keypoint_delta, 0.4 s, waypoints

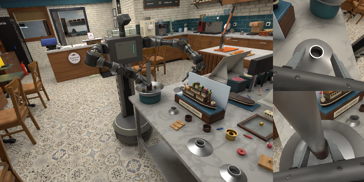R 59 523 1175, 82 57 -6, -7 0 -100, 47. L 429 600 1316, -77 58 -28, -35 -1 94, 68. Base. Camera 680, -4 44 89, 100 9 0

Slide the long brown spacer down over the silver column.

R500500500502500519499500481 L486515494 B500500500
